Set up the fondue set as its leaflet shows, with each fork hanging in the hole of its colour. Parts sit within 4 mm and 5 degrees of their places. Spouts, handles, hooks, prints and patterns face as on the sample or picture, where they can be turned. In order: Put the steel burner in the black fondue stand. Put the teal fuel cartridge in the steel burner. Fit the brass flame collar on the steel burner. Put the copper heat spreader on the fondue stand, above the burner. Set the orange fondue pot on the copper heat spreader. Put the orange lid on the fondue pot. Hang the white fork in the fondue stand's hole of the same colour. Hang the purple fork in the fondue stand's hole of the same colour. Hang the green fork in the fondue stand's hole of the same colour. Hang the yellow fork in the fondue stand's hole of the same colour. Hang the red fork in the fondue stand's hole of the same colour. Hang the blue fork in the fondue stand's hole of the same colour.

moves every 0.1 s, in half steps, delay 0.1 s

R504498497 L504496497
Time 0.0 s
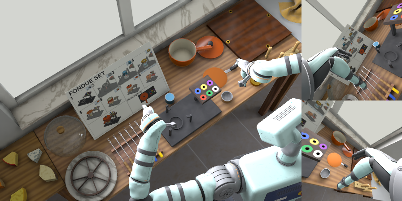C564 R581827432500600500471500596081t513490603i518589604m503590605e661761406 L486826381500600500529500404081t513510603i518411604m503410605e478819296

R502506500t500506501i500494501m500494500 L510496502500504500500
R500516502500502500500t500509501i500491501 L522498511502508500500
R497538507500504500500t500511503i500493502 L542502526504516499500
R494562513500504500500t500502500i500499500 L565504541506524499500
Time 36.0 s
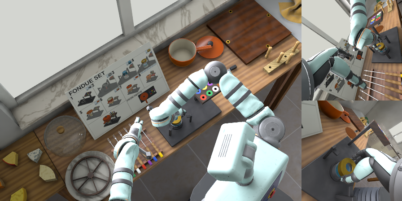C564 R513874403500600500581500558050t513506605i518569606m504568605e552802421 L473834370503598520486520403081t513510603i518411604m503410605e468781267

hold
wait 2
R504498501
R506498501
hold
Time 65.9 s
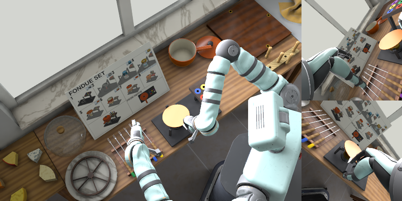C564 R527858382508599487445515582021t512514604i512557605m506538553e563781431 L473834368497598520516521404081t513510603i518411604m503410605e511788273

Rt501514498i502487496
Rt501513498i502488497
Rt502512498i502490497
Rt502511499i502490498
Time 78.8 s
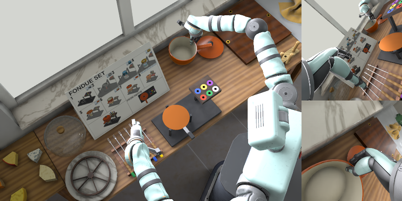C564 R539871508470593481571535561000t512534603i514545604m502544605e602800472 L473834369497598520516520403081t513510603i518411604m503410605e511788273

R517406477t505526486i503485493m502489493
R513406482
R510404484t502525486i503483492m502493496
R506400487
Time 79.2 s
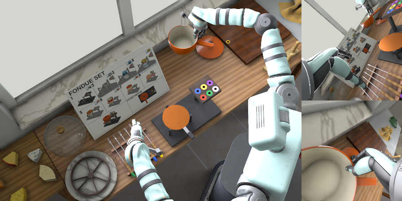C564 R542851504470593481571536561000t515535603i514546604m502540603e608791470 L473834369497598520516520403081t513510603i518411604m503410605e511788273

R506398489
R506400489
R506406489t500525486
R505426491
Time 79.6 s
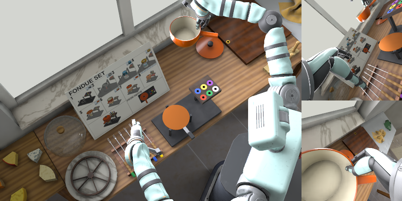C564 R543831503470593481571536561000t515535603i515546604m502541604e609784467 L473834369497598520516520403081t513510603i518411604m503410605e511788273

R503448493
R501472496t499525486
hold
hold
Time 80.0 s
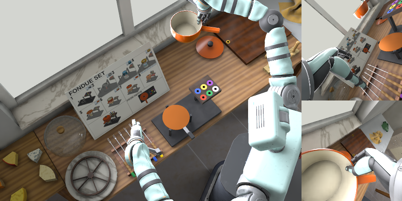C564 R543825502470593481571536561000t515535603i515546604m502541604e609781465 L473834369497598520516520403081t513510603i518411604m503410605e511788273

hold
Rt498525487 B500500499
B499502492
B497505479
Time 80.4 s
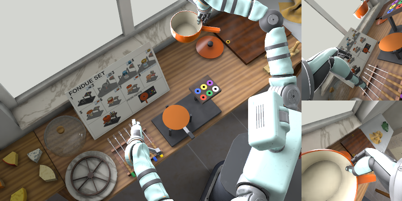C564 R545825503470593481571536561000t514534603i516546604m502541604e610781465 L473834370497598520516520403081t513510603i518411604m503410605e511788274

B496509464
B494513452
R503492493 B493516442
Rt497525486m503493495 B492517434
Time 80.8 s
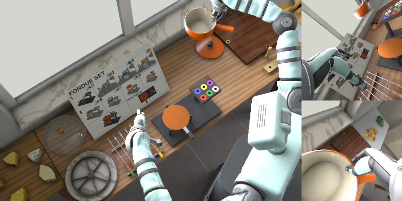C564 R568825505467593485579536550000t514534604i516546604m502541604e628781459 L479834384500598520502520402081t513510603i518411604m503410605e502788283

B492518430
B492518429
Rm499489494 B493518433
B493516440
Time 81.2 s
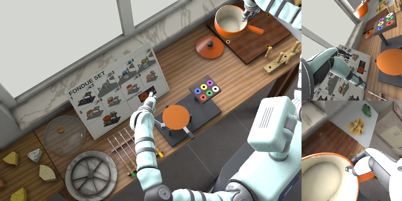C564 R604825502465593493588536532000t513533604i516544604m505544605e652781445 L490834403504598520481520404081t513510603i518411604m503410605e492788300

Ri500486493 B494513448
B495510460
Rt501525487i499487494 B497507474
Ri496492496 B499503489
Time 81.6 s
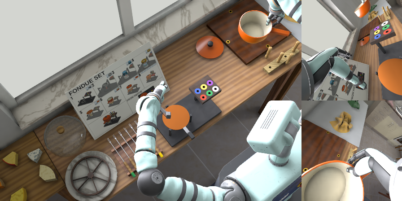C564 R624825497464593498591536521000t510533603i522542603m502544605e664781434 L499834413506598519469520407081t513510603i518411604m503410605e487788310

Ri495494497
Rt502526486i496493496m503488493
Ri498488494
R503492493500502502500
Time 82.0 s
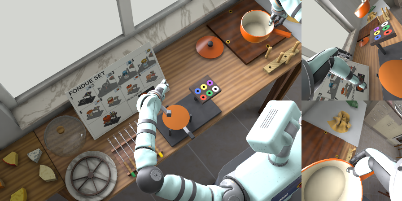C564 R624825497464593497591535520000t510534603i516545604m501544605e665781434 L499834414507598519468520407081t513510603i518411604m503410605e487788311

Rt503525487i500486493
hold
hold
Ri497490495
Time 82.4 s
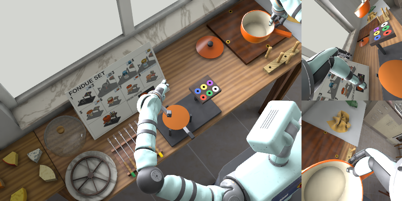C564 R625825497464593498591536520000t510533603i521542603m501544604e665781434 L499834413507598519469520407081t513510603i518411604m503410605e487788311

hold
R499494494
R492494485500502502500t504526486i499488494 L494496485500496500500
R477494471500504502500 L485496470500492500500
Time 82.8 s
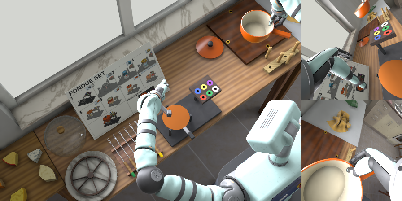C564 R624825496464593498591536519000t511533603i519544604m501544604e665781433 L498834412506598519470520407081t513510603i518411604m503410605e487788310

R458492452500508502500 L472496446500484500500
R444492438500510502500t503526487i495491496m503488493 L458498423500476500500
R437494429498512500500 L450498412500474500500
R434496427498512500500 L448496409500474500500
